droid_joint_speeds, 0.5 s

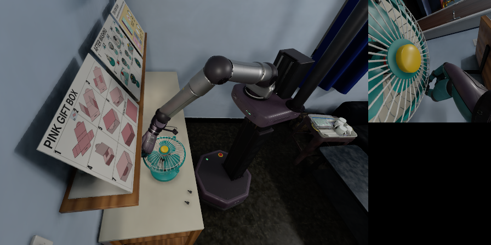R joints -12 72 -26 83 -57 -44 3, 695 16 178, 51 -22 -83, 41 91 0, 0, tips 13 35 124, 21 55 125, 6 43 69, -10 40 62, -21 40 56. Torso joints 896. Base. Camera 730 540 957, -30 -62 -73, -93 37 8

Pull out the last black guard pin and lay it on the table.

[-0.02, -0.09, -0.01, 0.06, -0.06, 0.01, 0.05, 1.00, 0.005, 0.000, 0.001, 0.000, -0.002, -0.001, 0.000, 0.000, -0.008, 0.000, 0.002, -0.008, -0.001, 0.001, -0.004, 0.000, 0.000, 0.000, 0.000]
